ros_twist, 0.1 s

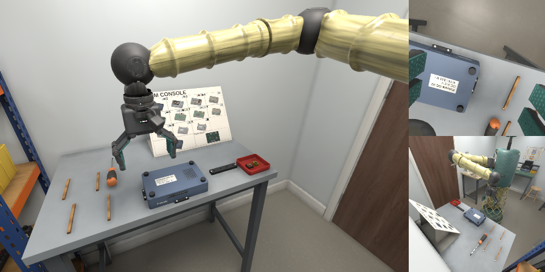R 702 -117 200, 0 0 -100, 42 91 0, 112. Base. Camera 329 110 472, 57 -70 -44, -77 -63 1

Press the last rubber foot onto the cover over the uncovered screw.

twist: {linear: {x: -0.005, y: -0.002, z: 0.000}, angular: {x: 0.00, y: 0.00, z: 0.00}}
gripper: {position: 0.112}
cmd_vel: {linear: {x: 0.000, y: 0.000}, angular: {z: 0.00}}
